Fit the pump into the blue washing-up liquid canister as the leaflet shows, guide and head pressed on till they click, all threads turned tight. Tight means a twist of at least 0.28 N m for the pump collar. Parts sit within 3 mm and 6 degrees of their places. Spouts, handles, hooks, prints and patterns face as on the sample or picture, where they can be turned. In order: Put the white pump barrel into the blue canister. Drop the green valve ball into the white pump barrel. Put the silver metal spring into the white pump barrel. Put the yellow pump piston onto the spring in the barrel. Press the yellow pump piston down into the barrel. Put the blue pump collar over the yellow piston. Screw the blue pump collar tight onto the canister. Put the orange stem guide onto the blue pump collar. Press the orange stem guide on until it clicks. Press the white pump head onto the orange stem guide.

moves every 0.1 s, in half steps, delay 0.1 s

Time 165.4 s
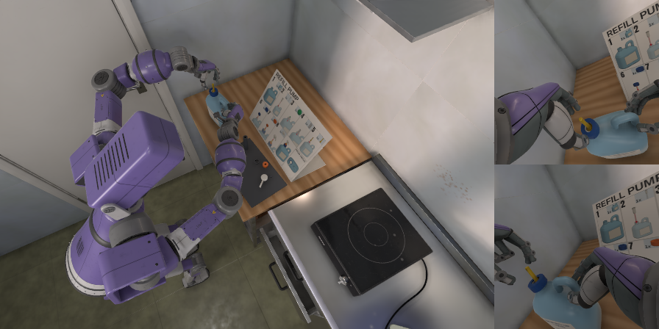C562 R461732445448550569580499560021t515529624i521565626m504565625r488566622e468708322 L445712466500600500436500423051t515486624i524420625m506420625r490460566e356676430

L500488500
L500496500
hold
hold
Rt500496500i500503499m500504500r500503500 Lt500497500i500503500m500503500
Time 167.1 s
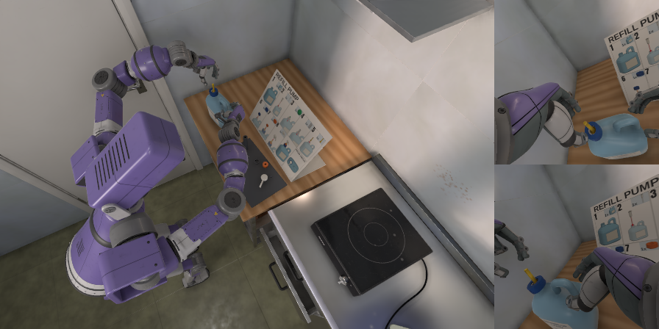C562 R463730442448550569580500560038t515521624i521573625m504574625r488574622e471707320 L445707466500600500436500423042t515482625i524424625m506425626r490460566e357675430

R550472443500500504500 L532514459
R560474434499500508500 L546518441
R569476427501498508500 L559522424500498500500
R574476422501498510500 L567526413e555482502
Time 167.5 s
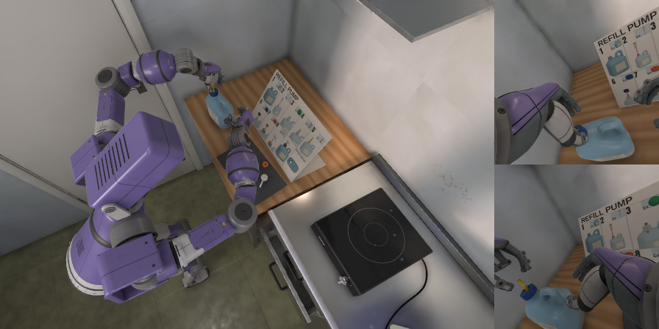C562 R474724430447548570580502560038t515521624i521573625m504574625r488574622e480703308 L452710457500600500436500423043t515482625i524424625m506425626r490460566e361674430

R576478420501500510500e540480421 L571528408e564480499
R574478422501500510500e532486424 L569526412500498500500e568482497
R576478422501498510500e526492425 L567530411e576486494
R574478422501498510500 L567528411500498498500e579486490
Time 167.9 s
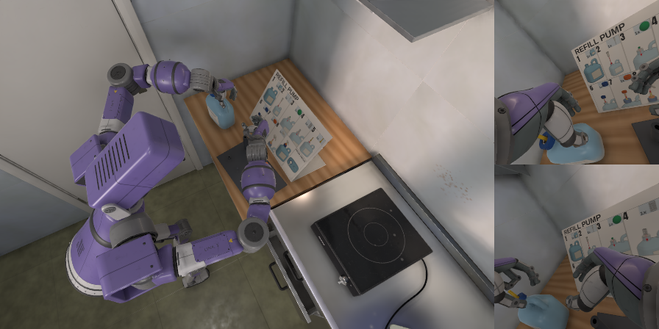C562 R489719413443543570580507560038t515521624i521573625m504574625r488574622e489699292 L466716438500600500437500422043t515482625i524424625m506425626r490460566e374671430

R574478420501500510500 L567530411e585490485
R574478422501500510500 L567530413500498500500e590490479
R574480422501498510500 L566536415
R574480422501498510500 L564540415498498500500
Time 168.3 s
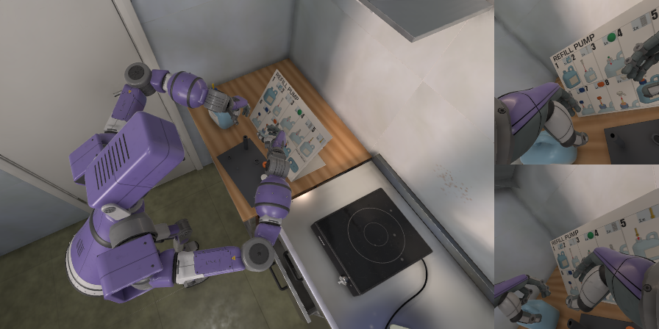C562 R503715399441539570579512560038t515521624i521573625m504574625r488574622e492700278 L479721422500600500438500421043t515482625i524424625m506425626r490460566e391668427

R576478420501500510500 L562548415
R576478420501500510500 L562550417500498498500e588514459
R576478422501498510500 L558556422e584520455
R575480424501498510500 L557562424500498500500e581526451
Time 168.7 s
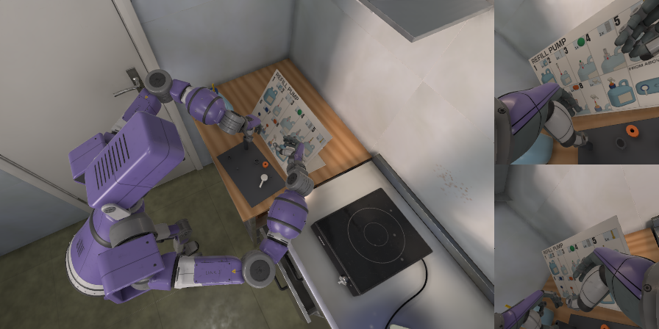C562 R520710381438534570578517561038t515521624i521573625m504574625r488574622e492702269 L493732403500600500440500420043t515482625i524424625m506425626r490460566e410670420

R567482431501500508500e501498490 L549562431500498500500e571530450
R555482444501500506500e501488492 L542552439
R536490460 L530540457
R522492478500500502500 L518524476
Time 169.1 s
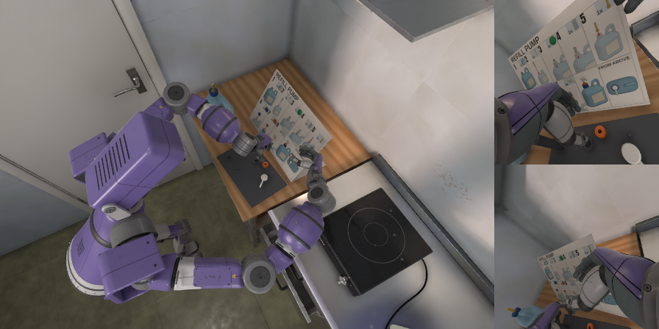C562 R533706367435530570576521561038t515521624i521573625m504574625r488574622e493701266 L503744389500600500440500420043t515482625i524424625m506425626r490460566e425676410

R509496491500500502500 L507508491
hold
R500500500 L500500500
L500500500
L500502500
L500508500
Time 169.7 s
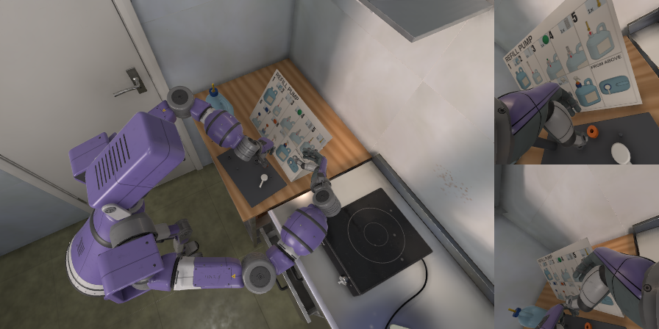C562 R535706365435529570576522561038t515521624i521573625m504574625r488574622e493700266 L504746387500600500440500420043t515482625i524424625m506425626r490460566e428678407

L500518500
L500534500
L500548498
L498554498e507522493
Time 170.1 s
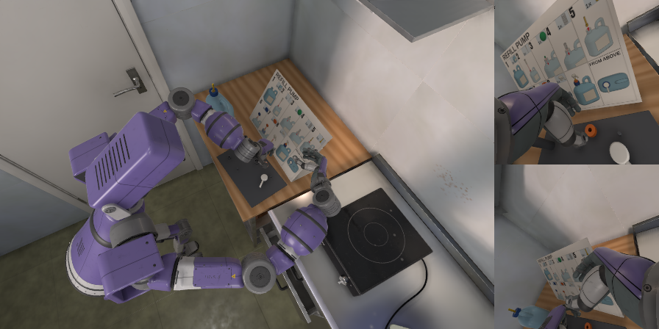C562 R535706365435529570576522561038t515521624i521573625m504574625r488574622e493700266 L504750387500600500440500420043t515482625i524424625m506425626r490460566e428680407

L500548500e507522493
L500542500e504520496
L500534500
L500522500
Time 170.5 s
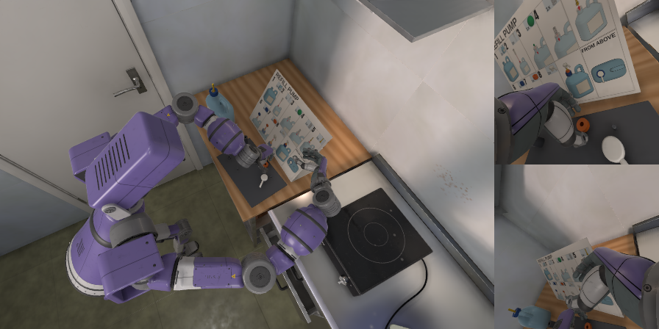C562 R535706365435529570576522561038t515521624i521573625m504574625r488574622e493700266 L504759387500600500440500420043t515482625i524424625m506425626r490460566e429685406

L500514500
hold
hold
Lt500499500m500501500
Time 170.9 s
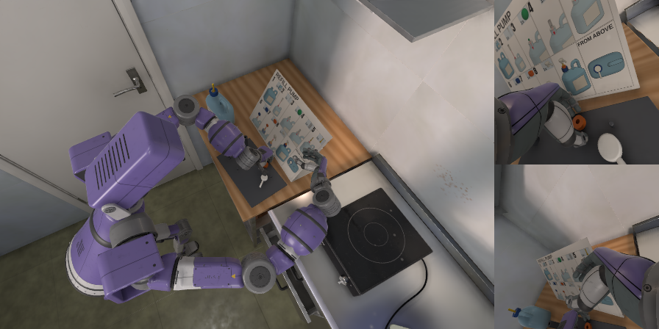C562 R535706365435529570576522561038t515521624i521573625m504574625r488574622e493699266 L504763386500600500440500420043t515482625i524424625m506425626r490460566e430687405

Lt500493500i500506500m500507500
Lt500488500i500511500m500512500
Lt500488500i500512500m500512500
Lt500495500i500505500m500506500
Lt500500499i500505500m500501499
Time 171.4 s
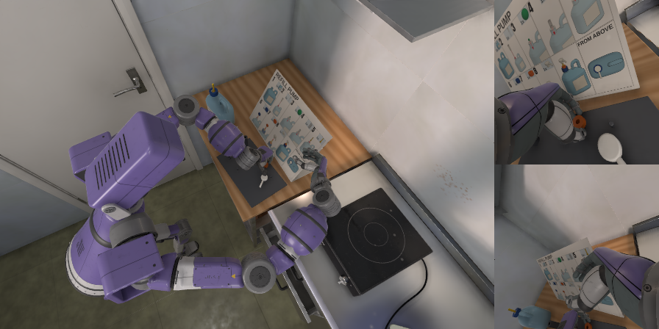C562 R535706365435529570576522561038t515521624i521573625m504574625r488574622e493699266 L504763386500600500440500420022t515472625i524434625m506435626r490460566e430687405

Lt500492497i499503499m500504498r500500499
Lt501483495i499506498m500508497r500500497
Lt502480494i499506497m500509496
L500494500t501486496i499506498m500507497r500500497
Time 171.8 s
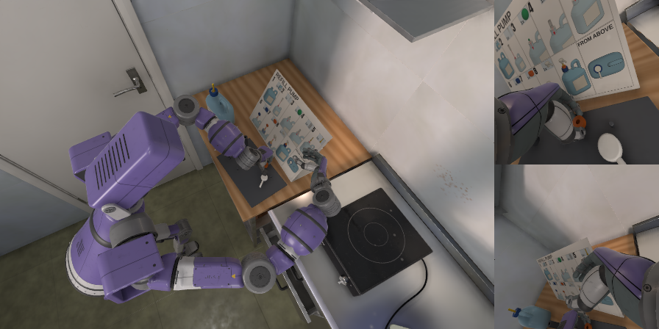C562 R535706365435529570576522561038t515521624i521573625m504574625r488574622e493699266 L504763386500600500440500420020t515471624i524436625m506436625r490460565e430687405

L500482500m500508497r500500497
L498460500
L498436502r500500497
L493420509500498500500e485454514
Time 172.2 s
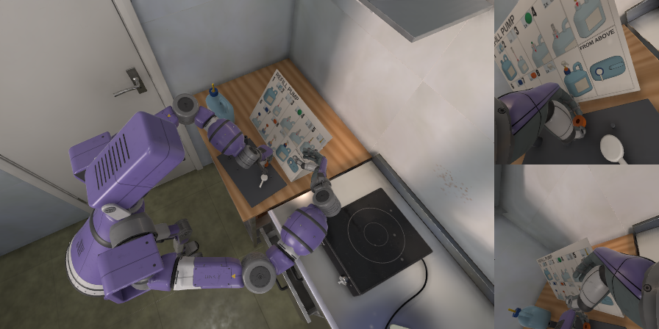C562 R535706365435529570576522561038t515521624i521573625m504574625r488574622e493699266 L504759387500600500440500420019t516470624i524436625m506436625r490460561e429685406

L486414522t501486496r500499497e478448518
L474416537500496500500e463450530
L463418550500494500500e451454535
L452424563500492502500r500499498e442462540
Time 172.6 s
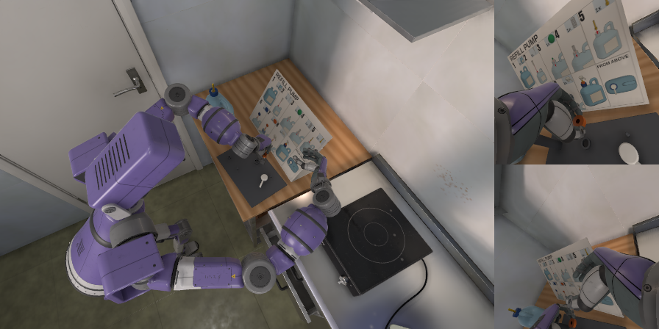C562 R535705365435529570576522561038t515521624i521573625m504574625r488574622e493700266 L502744389500600500441500419019t516470624i524436625m506436625r490459558e424676410

L451428567500492502500t500485496i499507498e436462539
L445436572498490502500t501484495i499508498m499509497r500499499e433470537
L443438576500488500500t501483495e429474535
L442448578500486500500m500509496e431482531
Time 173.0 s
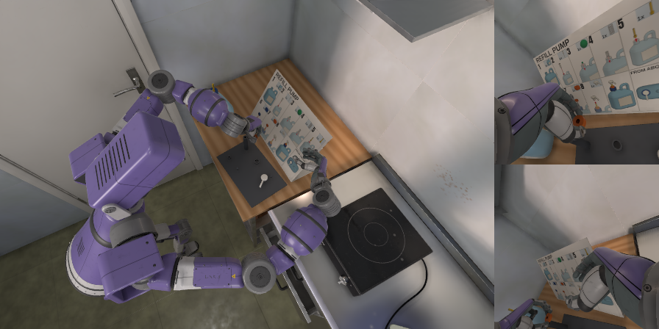C562 R535706365435529570576522561038t515521624i521573625m504574625r488574622e493700266 L491727404500600500447500415019t516470624i524436625m506436625r490458556e411668419

L440452581500484500500m500509496e430484527
L438460583500482502500
L436466585500478502500
L436474585500476500500
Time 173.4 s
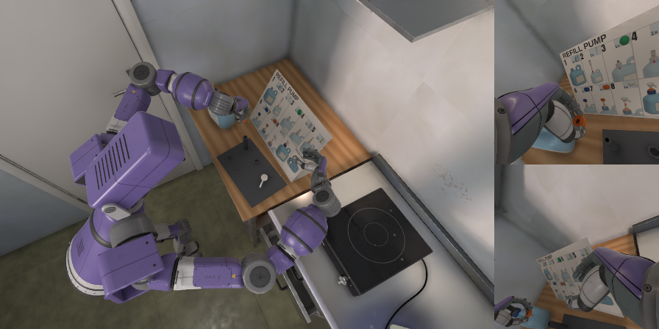C562 R535706365435529570576522561038t515521624i521573625m504574625r488574622e493700266 L479717421500600500456500410019t516470624i524436625m506437625r490457556e396665425

L433476589500476500500t501482494i499508497
L433478589500476500500e439504512
L431480592500476502500e443504510
L431480590502474502500e448506507
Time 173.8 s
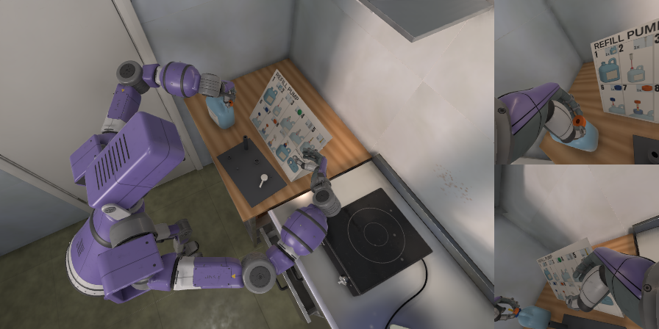C562 R535706365435529570576522561038t515521624i521573625m504574625r488574622e493700266 L465712439500600499472499404018t516470624i524436625m506437625r490457556e383667429

L433480589502476500500e452506505
L438480585500476500500
L445482572500480500500
L457486555500484500500t500481494i498509498m500510496
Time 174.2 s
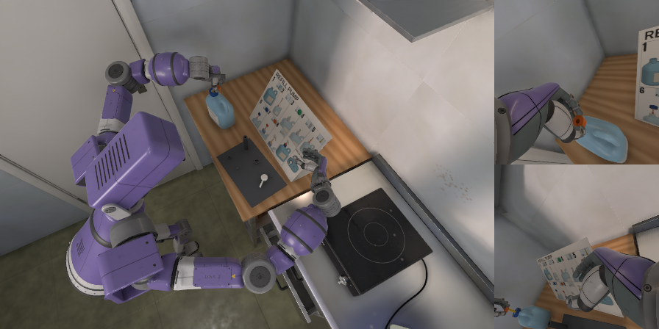C562 R535706365435529570576522561038t515521624i521573625m504574625r488574622e493700266 L453709455500600500487500401018t516470624i524436625m506437625r490457556e373668430

L472492537502490500500
L486496520
L495498507500498502500
hold
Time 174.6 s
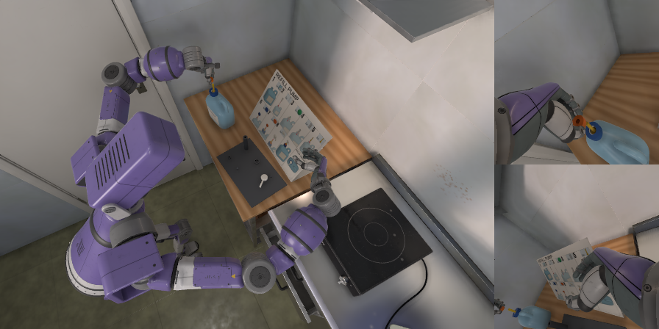C562 R535706365435529570576522561038t515521624i521573625m504574625r488574622e493700266 L445706466500600500497500400018t515470624i524436625m506437625r490457556e369669430

hold
L502502500502500500500
L502504500
L502508500
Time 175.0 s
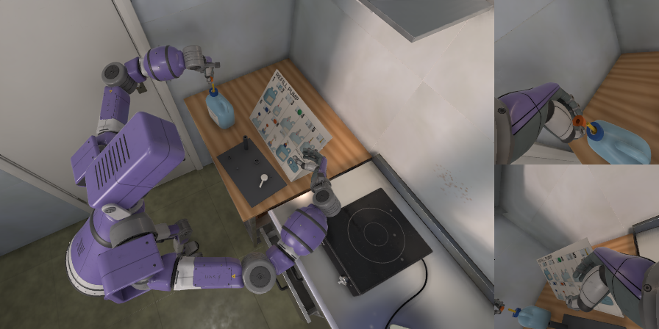C562 R535706365435529570576522561038t515521624i521573625m504574625r488574622e493700266 L445706466500600500498500400018t515470624i524436625m506437625r490457556e370669430

L504514502502500498500
L506520503504500496500
L506524503506500495500
L506526501
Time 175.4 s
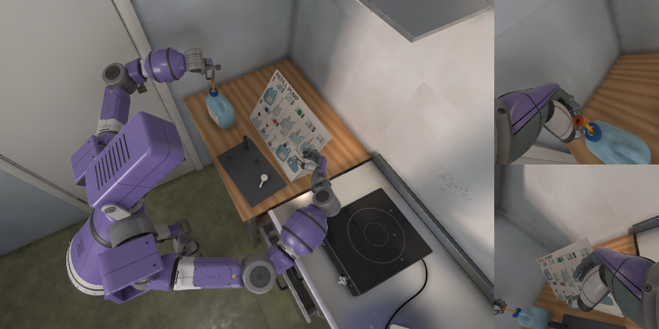C562 R535706365435529570576522561038t515521624i521573625m504574625r488574622e493700266 L446708466501600502498502400018t515470624i524436625m506437625r490457556e370670430

L502528502
L500528500
L496532498
L496532498e496502500
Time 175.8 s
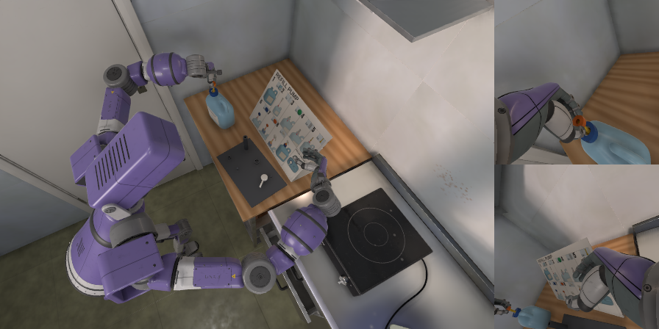C562 R535706365435529570576522561038t515521624i521573625m504574625r488574622e493700266 L446714466502600503498503400018t515470624i524436625m506437625r490457556e369672431

L496530498
L498524498
L498520498
L498512500
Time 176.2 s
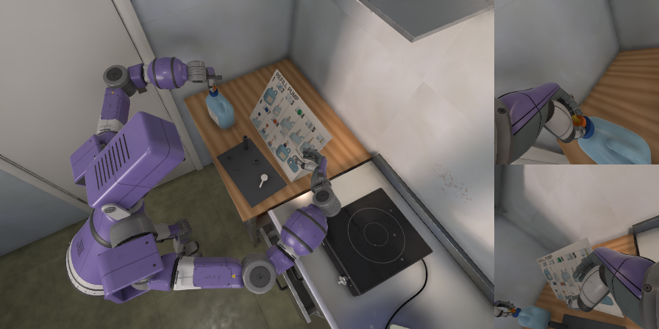C562 R535706365435529570576522561038t515521624i521573625m504574625r488574622e493699266 L446719466502600503498503400018t515470624i524436625m506437625r490457556e368673431

hold
L500502498
hold
hold
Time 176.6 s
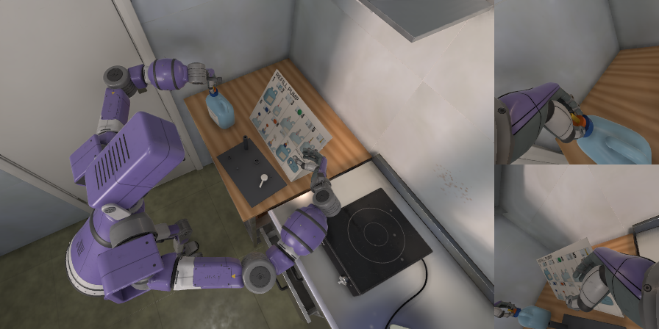C562 R535706365435529570576522561038t515521624i521573625m504574625r488574622e493699266 L445722466502600503498503400018t515470624i524436625m506437625r490457556e368674431

L500498500t501486496i499507498m500508497
L500496500t500495499i500502499m500503499
L500490498502500502500t500501500i500499500m500499500
L500484496504500502500t500501500i500499500m500499500
L500482496506500503500t500502500i500498500m500498500
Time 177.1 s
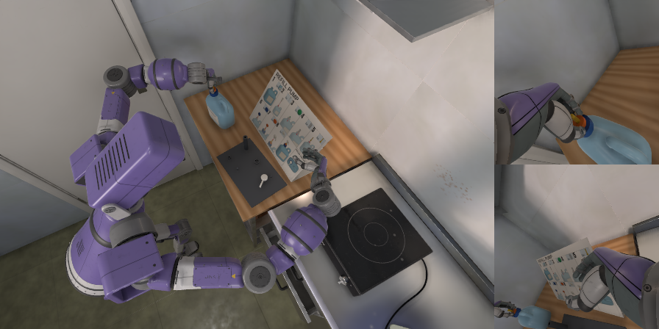C562 R535706365435529570576522561038t515521624i521573625m504574625r488574622e493699266 L445721466502600503498503400020t515471624i524436625m506436626r490457556e368674431

L500484498506500503500t500502500i500498500m500498500
L500490498t500503500i499497500m500497500
L500496500
Lt500502500i500499500m500498500r500501504
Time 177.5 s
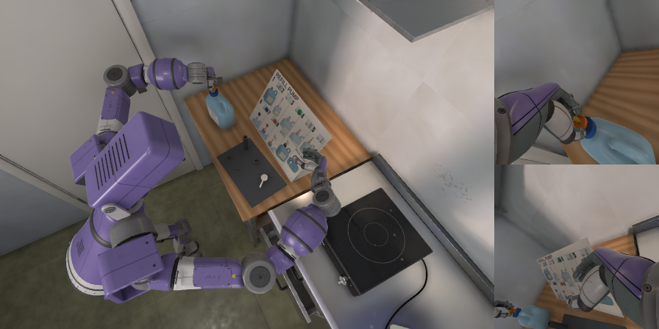C562 R535706365435529570576522561038t515521624i521573625m504574625r488574622e493699266 L445718466500600507497507400025t515473624i524433625m506433626r490457556e369673431

Lr500501505
Lt500497500i500503500m500504499r500502509
Lt500491500i500508500m500510499
Lt500498500i500502500m500501500
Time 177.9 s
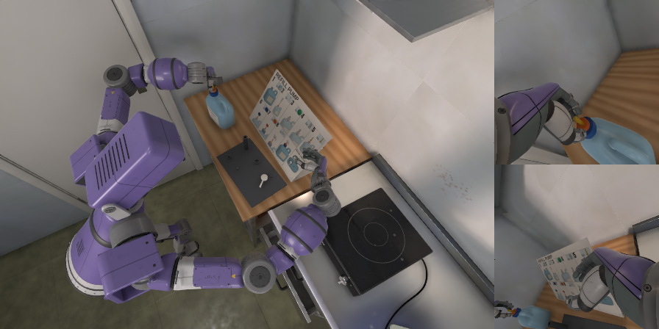C562 R535706365435529570576522561038t515521624i521573625m504574625r488574622e493699266 L445718466500600507497507400028t515474624i524432625m506432626r490459562e369673431

Lt500495499i500503499m500502499r500500501
Lt500498500i500504500m500504500r500500501
Lt500497500m500505500
Lt500498500i500504500m500504500
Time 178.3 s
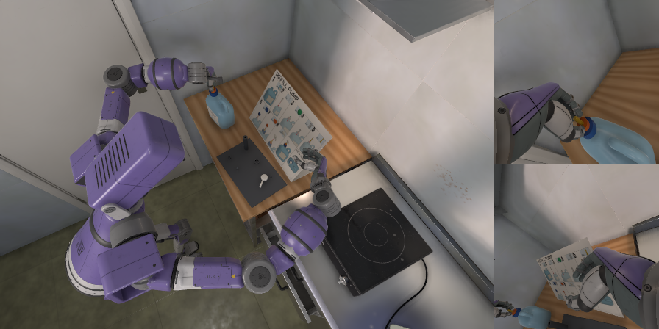C562 R535706365435529570576522561038t515521624i521573625m504574625r488574622e493699266 L445718466500600507497507400016t515468624i524437625m506438625r490460566e369673431

Lt500501500i500501500m501500500
Lt500496499i499502499m500502499r500500499
Lt500499500i500502500m500501500r500500499
Li500501500
Lt500497499i500502499m500502499r500500499
Lt500500501i500501500m500500501r500500501
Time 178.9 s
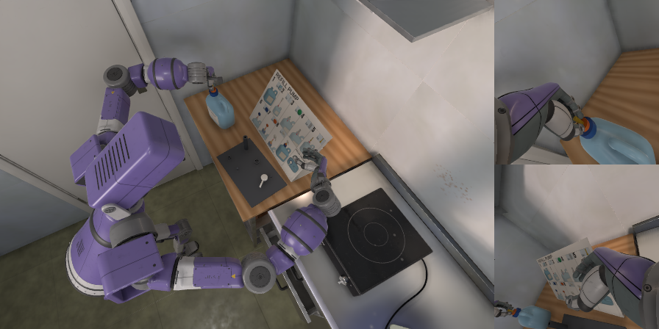C562 R535706365435529570576522561038t515521624i521573625m504574625r488574622e493699266 L445718466500600507497507400007t515464623i524443625m506443624r490460565e369673431

Lt500499500m500501500r500500501
Lt500496499i500502500m500502500r500500499
Lt500499500i500499500m500499500r499500500
Li500499500m500499500r500500501
L500502500r500500501
L500504500
L500508500
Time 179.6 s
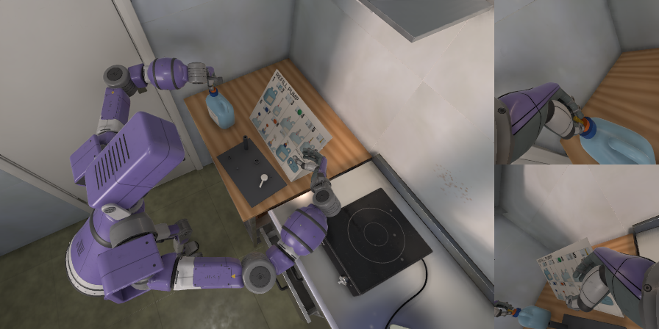C562 R535706365435529570576522561038t515521624i521573625m504574625r488574622e493699266 L445718466500600507497507400007t515464624i524442625m506442625r490460566e369673431

L500512500
L500516500
L500518500
L500524500
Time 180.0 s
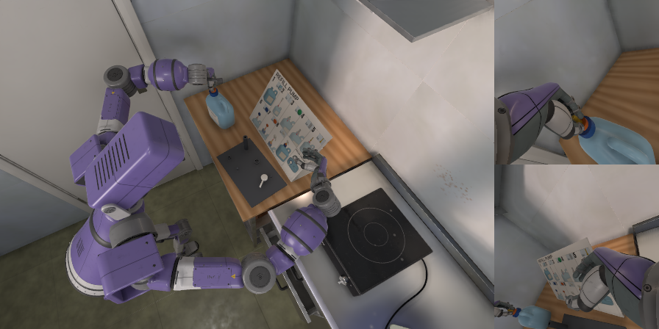C562 R535705365435529570576522561038t515521624i521573625m504574625r488574622e493699266 L445719466501600508498508400007t515464624i524442625m506442625r490460566e369673431

L500528500t500501501m500500501
L500528500
L500530500
hold
Lm500500501
